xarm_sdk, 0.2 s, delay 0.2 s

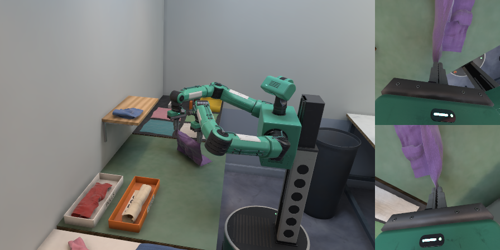R 667 -24 965, 0 1 -100, 70 71 1, 3. L 491 149 981, 0 -1 -100, -71 -70 0, 0. Base. Camera 316 1724 1754, 14 -91 -39, -98 -18 5
right.set_servo_cartesian([666.6, -24.4, 964.9, 179.7, -0.5, 135.3])
right.set_gripper_position(20)
left.set_servo_cartesian([491.0, 149.2, 981.4, 179.9, -0.4, -45.3])
left.set_gripper_position(1)
base.move(0.0, 0.0, 0.0)

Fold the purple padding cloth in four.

right.set_servo_cartesian([685.3, -5.1, 942.9, 179.6, -0.4, 135.4])
right.set_gripper_position(33)
left.set_servo_cartesian([509.9, 168.8, 960.7, 180.1, -0.4, -45.2])
left.set_gripper_position(5)
base.move(-0.1, 0.2, 0.0)
